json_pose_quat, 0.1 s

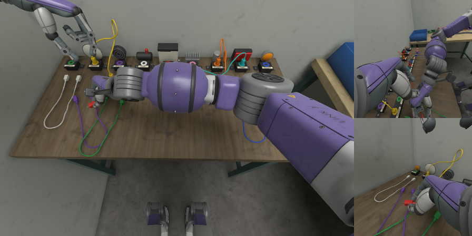R 434 275 72, -21 57 -80, 90 43 7, 1, tips 16 36 123, 16 59 125, 7 45 63, -10 43 55. L 460 228 244, -36 -18 -91, -45 89 0, 14, tips 15 -26 125, 15 -67 125, 7 -43 74, -10 -40 66. Base. Head 0 62. Camera 155 0 482, 47 0 -88, 0 -100 0
{"right": {"position": [0.434, 0.275, 0.072], "rotation": [0.252, -0.495, -0.809, -0.196], "gripper": 0.001, "thumb": [0.016, 0.036, 0.123], "index": [0.016, 0.059, 0.125], "middle": [0.007, 0.045, 0.063], "ring": [-0.010, 0.043, 0.055]}, "left": {"position": [0.460, 0.228, 0.244], "rotation": [0.202, 0.227, -0.951, 0.048], "gripper": 0.014, "thumb": [0.015, -0.026, 0.125], "index": [0.015, -0.067, 0.125], "middle": [0.007, -0.043, 0.074], "ring": [-0.010, -0.040, 0.066]}, "base": [0.000, 0.000, 0.000], "head": [0.001, 1.080]}

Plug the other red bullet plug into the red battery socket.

{"right": {"position": [0.435, 0.246, 0.094], "rotation": [0.223, -0.431, -0.856, -0.179], "gripper": 0.000, "thumb": [0.018, 0.052, 0.117], "index": [0.019, 0.042, 0.119], "ring": [-0.010, 0.042, 0.056]}, "left": {"middle": [0.007, -0.044, 0.073]}}
